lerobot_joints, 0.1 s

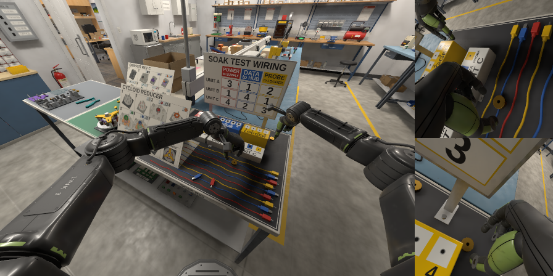R joints 81 44 -83 64 56 -61 59, 673 -367 930, 4 9 -100, 87 -49 -1, 24, tips 15 20 124, 15 74 126, 6 44 74, -10 40 66, -21 39 60. L joints 80 9 -85 76 83 -53 -5, 515 -114 930, 1 -1 -100, -34 94 -1, 24, tips 15 -19 124, 15 -74 126, 6 -44 74, -10 -40 66, -21 -39 60. Torso joints 420. Base. Head 0 41. Camera 109 -2 1397, 75 0 -66, 0 -100 0
{"right_j1.pos": 80.8, "right_j2.pos": 43.7, "right_j3.pos": -83.2, "right_j4.pos": 63.6, "right_j5.pos": 56.4, "right_j6.pos": -60.9, "right_j7.pos": 58.9, "right_grip.pos": 25, "right_thumb_x.pos": 15.1, "right_thumb_y.pos": 19.6, "right_thumb_z.pos": 124.3, "right_index_x.pos": 15.1, "right_index_y.pos": 74.0, "right_index_z.pos": 125.6, "right_middle_x.pos": 6.3, "right_middle_y.pos": 43.5, "right_middle_z.pos": 74.4, "right_ring_x.pos": -9.9, "right_ring_y.pos": 40.2, "right_ring_z.pos": 66.0, "right_little_x.pos": -21.4, "right_little_y.pos": 39.0, "right_little_z.pos": 59.7, "left_j1.pos": 80.3, "left_j2.pos": 9.5, "left_j3.pos": -85.2, "left_j4.pos": 76.0, "left_j5.pos": 82.5, "left_j6.pos": -53.3, "left_j7.pos": -4.8, "left_grip.pos": 25, "left_thumb_x.pos": 14.7, "left_thumb_y.pos": -19.5, "left_thumb_z.pos": 124.5, "left_index_x.pos": 15.1, "left_index_y.pos": -74.2, "left_index_z.pos": 125.5, "left_middle_x.pos": 6.3, "left_middle_y.pos": -43.5, "left_middle_z.pos": 74.5, "left_ring_x.pos": -9.7, "left_ring_y.pos": -40.2, "left_ring_z.pos": 66.1, "left_little_x.pos": -21.4, "left_little_y.pos": -38.7, "left_little_z.pos": 60.0, "t1.pos": 420.0, "forward.pos": 0.0, "left.pos": 0.0, "turn_left.pos": 0.0, "pan.pos": 0.1, "tilt.pos": 41.3}

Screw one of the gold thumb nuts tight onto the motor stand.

{"right_j1.pos": 80.7, "right_j2.pos": 43.6, "right_j3.pos": -83.3, "right_j4.pos": 63.8, "right_j5.pos": 56.1, "right_j6.pos": -60.8, "right_j7.pos": 59.3, "right_grip.pos": 25, "right_thumb_x.pos": 15.0, "right_thumb_y.pos": 18.9, "right_thumb_z.pos": 124.4, "right_index_x.pos": 14.9, "right_index_y.pos": 74.1, "right_index_z.pos": 125.6, "right_middle_x.pos": 6.2, "right_middle_y.pos": 42.8, "right_middle_z.pos": 74.6, "right_ring_x.pos": -10.1, "right_ring_y.pos": 40.4, "right_ring_z.pos": 65.3, "right_little_x.pos": -21.4, "right_little_y.pos": 39.4, "right_little_z.pos": 59.2, "left_j1.pos": 80.2, "left_j2.pos": 9.3, "left_j3.pos": -85.1, "left_j4.pos": 75.8, "left_j5.pos": 82.7, "left_j6.pos": -53.4, "left_j7.pos": -5.0, "left_grip.pos": 25, "left_thumb_x.pos": 14.5, "left_thumb_y.pos": -19.6, "left_thumb_z.pos": 124.5, "left_index_x.pos": 14.7, "left_index_y.pos": -74.6, "left_index_z.pos": 125.6, "left_middle_x.pos": 6.8, "left_middle_y.pos": -43.5, "left_middle_z.pos": 73.8, "left_ring_x.pos": -9.7, "left_ring_y.pos": -40.5, "left_ring_z.pos": 66.0, "left_little_x.pos": -21.0, "left_little_y.pos": -39.5, "left_little_z.pos": 59.7, "t1.pos": 420.0, "forward.pos": 0.1, "left.pos": 0.1, "turn_left.pos": 0.0, "pan.pos": 0.2, "tilt.pos": 41.3}
